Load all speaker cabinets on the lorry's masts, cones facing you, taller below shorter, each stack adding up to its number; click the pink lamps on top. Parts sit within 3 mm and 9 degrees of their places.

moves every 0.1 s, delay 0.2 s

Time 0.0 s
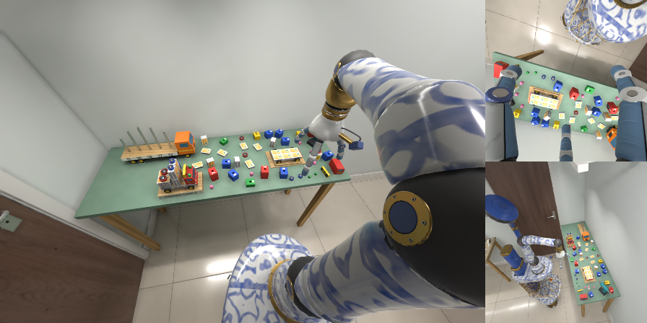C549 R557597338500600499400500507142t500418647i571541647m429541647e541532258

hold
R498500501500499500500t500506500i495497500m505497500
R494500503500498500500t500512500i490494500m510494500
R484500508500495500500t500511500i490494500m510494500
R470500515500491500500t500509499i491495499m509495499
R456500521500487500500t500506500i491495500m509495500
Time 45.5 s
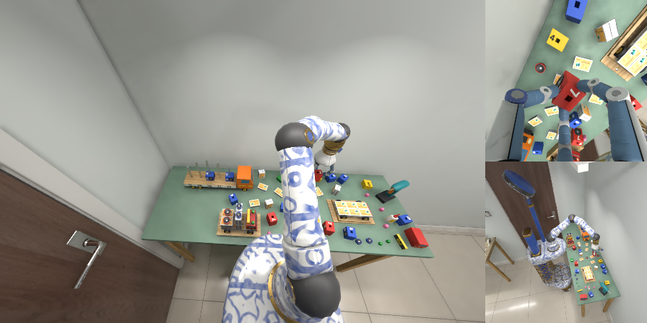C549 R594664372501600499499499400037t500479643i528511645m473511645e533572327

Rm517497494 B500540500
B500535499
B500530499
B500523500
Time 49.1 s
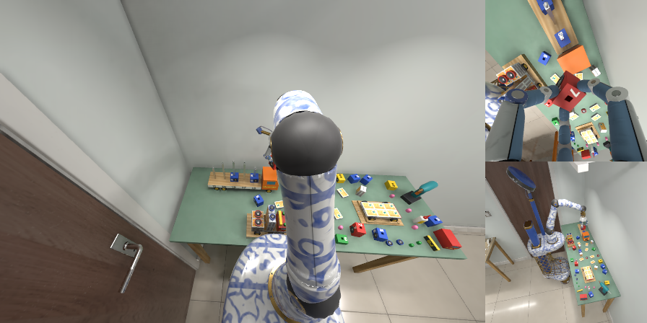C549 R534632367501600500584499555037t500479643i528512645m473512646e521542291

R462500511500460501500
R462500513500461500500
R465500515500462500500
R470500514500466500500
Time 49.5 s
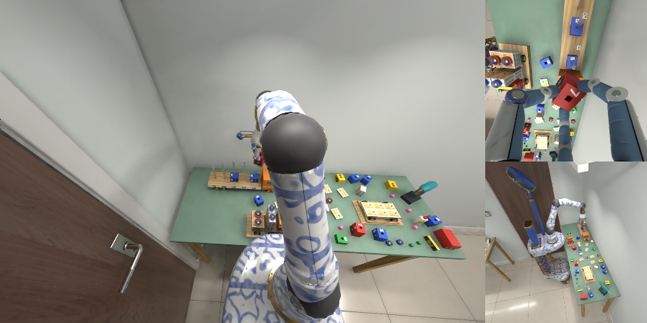C549 R520632371500600500546500589037t500479643i528512645m473512646e518544293

R475500511500473501500
R485500507500484501500
R494501503500493500500
R498504501
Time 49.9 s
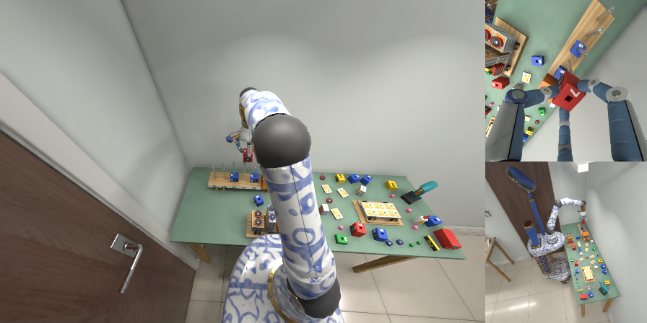C549 R506632377500600500495500600037t500479643i528512645m473512646e515548298

R500507500
R501506500
hold
hold
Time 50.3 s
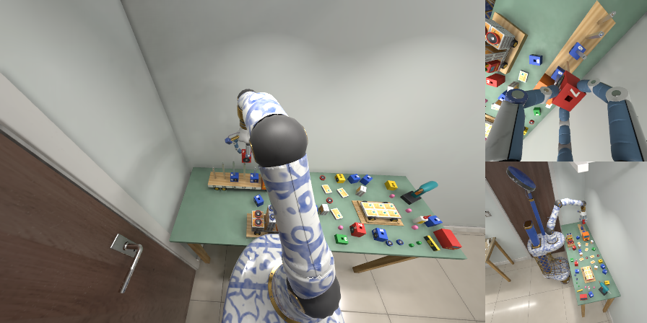C549 R505634377500600500491500600037t500479643i528512645m473512646e514549300

R500499500
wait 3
R499500499501500500500
R498501498502502501500
R497501498502503501500
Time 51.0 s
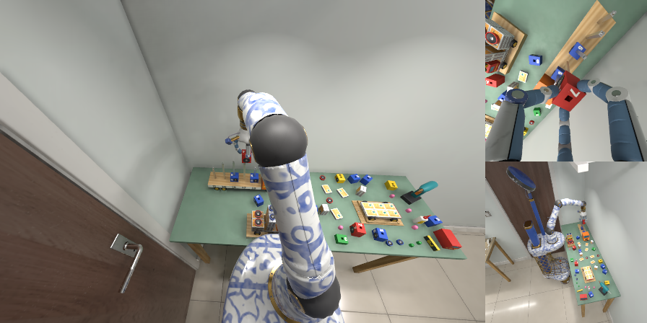C549 R505634377500600500492500600037t500479643i528512645m473512646e514549300

R497501498502503500500
R497502497502503500500
R497502497502503500500
R498502498501502501500
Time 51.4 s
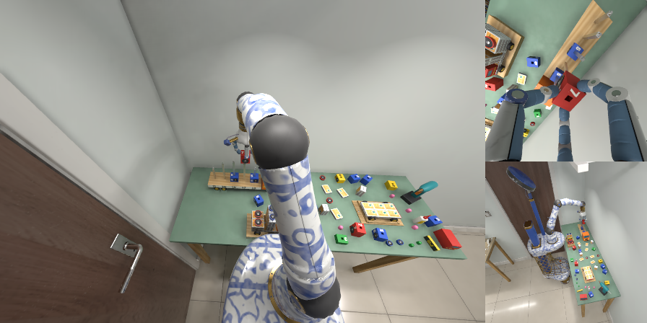C549 R504635377500600503496497600037t500479643i528512645m473512646e514548298

R499504499
R500504500
R500504500
R500505500
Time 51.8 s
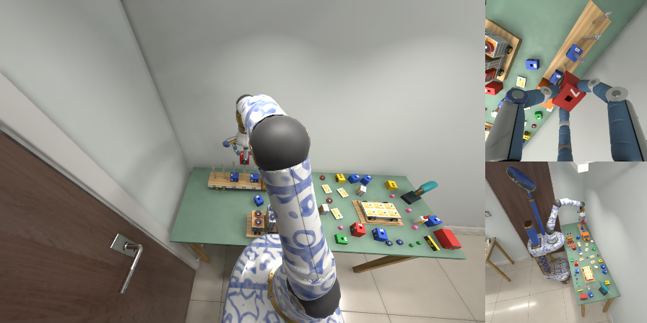C549 R503637376499600504498496600037t500479643i528512645m473512646e514547297

R500505500
R500505500
R500505499i482498494
R500505499
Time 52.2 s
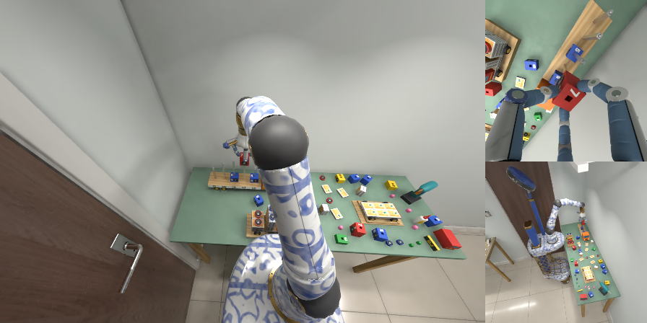C549 R503639376499600504498496600037t500479643i528512645m473512646e514547298

R500505500
R500504500
hold
hold
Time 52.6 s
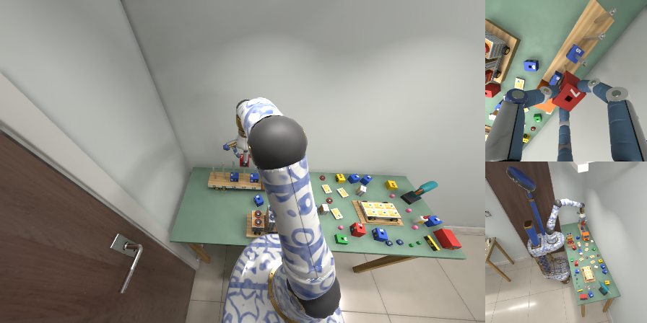C549 R503641376499600504498496600037t500479643i528512645m473512646e513548298

hold
R500502500
R500506500
R500516500
R500524500i488497496m512497496
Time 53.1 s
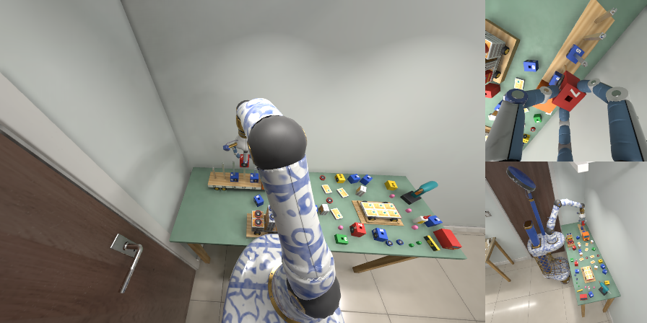C549 R503641376499600504498496600037t500479643i528512645m473512646e513548298

R500528500t500501500i495499499m504499499
R500527500t500499500i500501500m500501500
R500519500i501501500m499501500
R500511500i499500500m501500500
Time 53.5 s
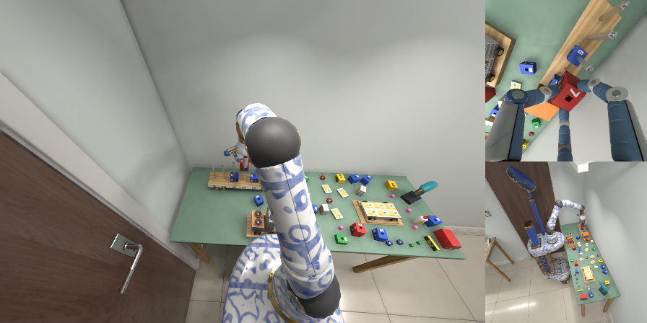C549 R503650376499600504498496600038t500479643i528512645m472511646e512551301

Rt500499500i500501500m501500500
Rt500496500i503502500m498502500
Rt500489502i506506500m495506500
Rt500488502m495507500
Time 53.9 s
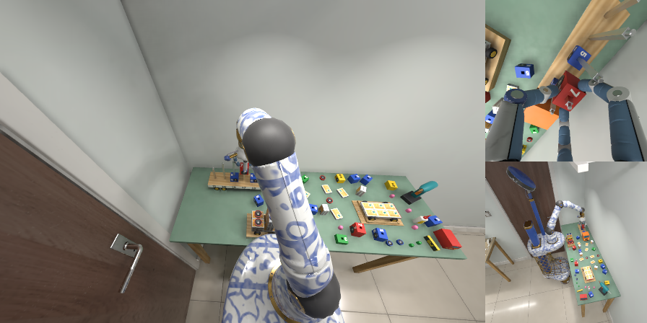C549 R503656376499600504498496600041t500478643i529513646m471512646e511552303

Rt500491503i501504501m498504501
Rt500495502i498501501
Rt500497501
Rm501500500
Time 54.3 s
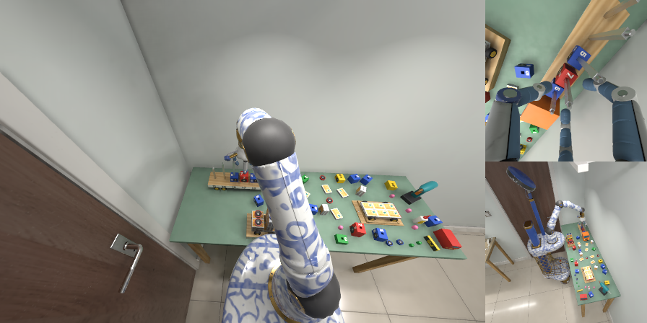C549 R503656376499600504498496600058t500466646i534518646m467518646e511552303

hold
hold
R501495500
R501489499
R504478498500502500500i500501500
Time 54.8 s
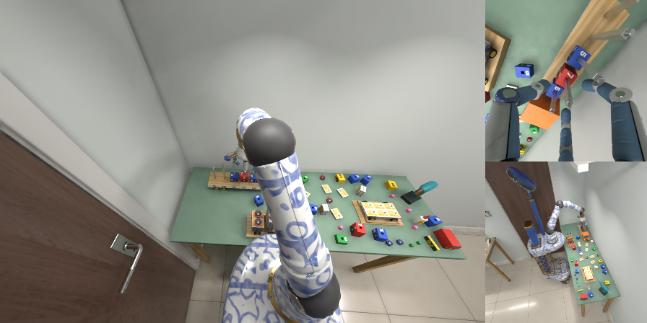C549 R503656376499600504498496600058t500463647i532518647m467519647e511552303

R510470495500504499500t500499500i501501500m499501500
R524474488500510500500e509485482
R539484480500516500500
R551493474499520500500
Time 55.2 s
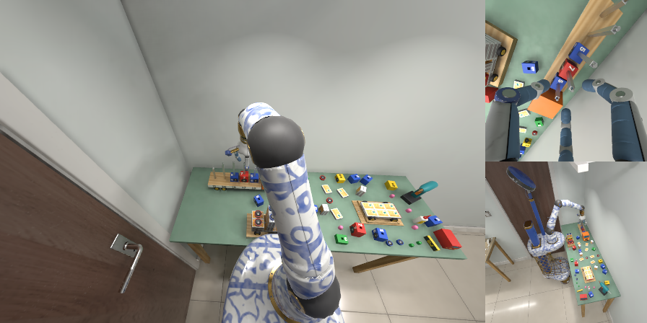C549 R506646374500600505502495600059t500463647i532519647m467519647e513549300

R558498471499523500500
R561500470499524500500
R562500470498525499500
R562500470498525499500
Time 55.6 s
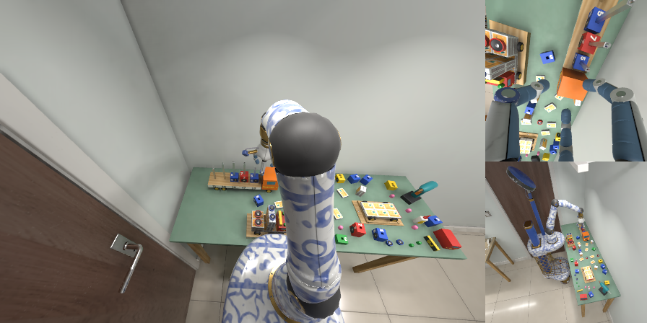C549 R528644363500600504533496594060t500462647i533519647m467519647e520542291

R562500470499525500500
R562500469499524500500
R562500469499524499500
R562500470499525499500
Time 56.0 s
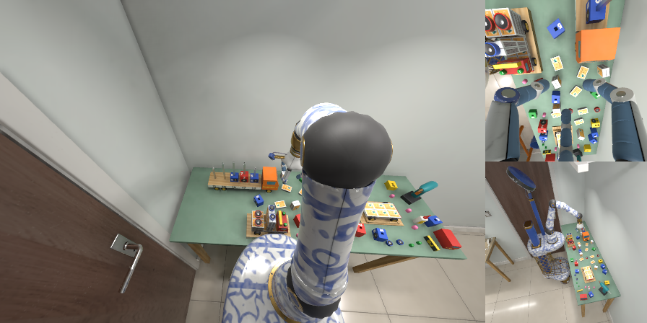C549 R550644352501600503561497580060t500462647i533519647m467519647e530537284

R562500470499525500500e510500503
R562500469499524500500
R561500470499524499500
R562500470499525499500
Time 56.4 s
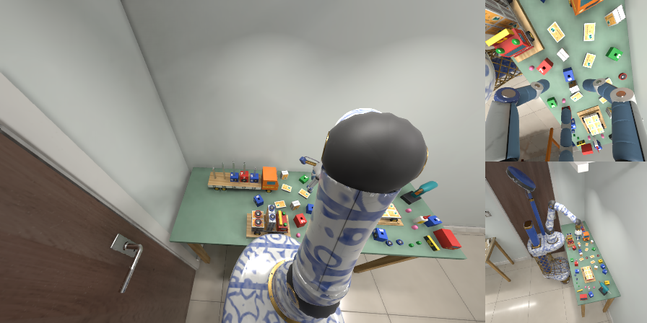C549 R576644338501600502585498553060t500462647i533519647m467519647e536536282

R562500470499524500500
R562500470499524500500
R561502470499524500500
R558510471499523499500
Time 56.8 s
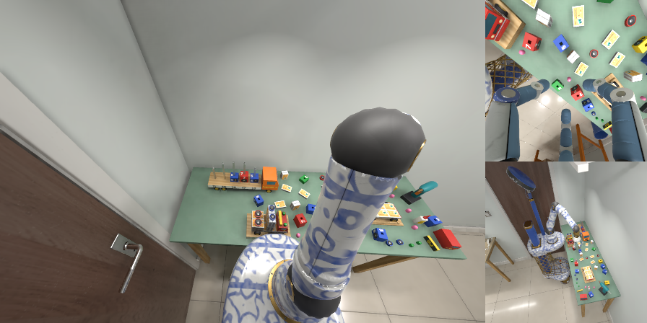C549 R605644323500600500599500515060t500462647i533519647m467519647e543539288

R552520474500520499500
R537535482500514499500
R521547490500509499500e528526524
R509549496e522524521
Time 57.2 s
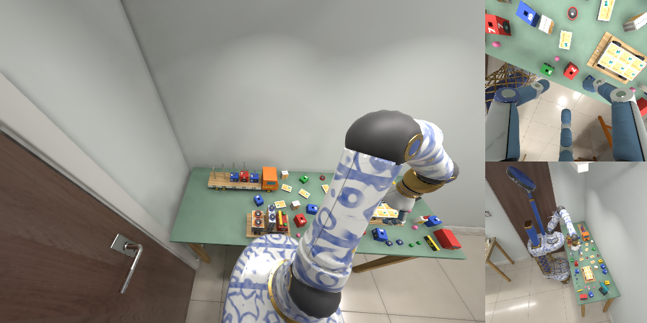C549 R628650312500600500599500483060t500462647i533519647m467519647e556546299

R502544499500501499500
R499530500
R499516501
hold
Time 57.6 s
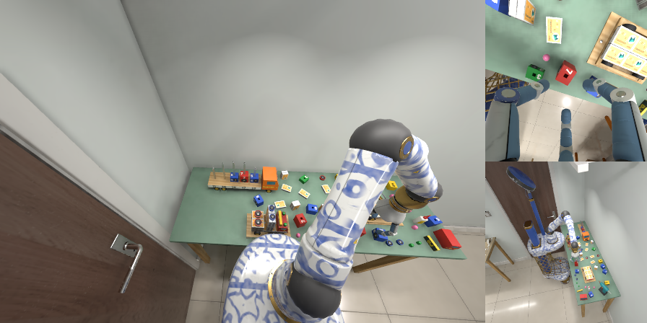C549 R632669310500600499597500478060t500462647i533519647m467519647e567556308

R500501500
hold
hold
hold
R499502501
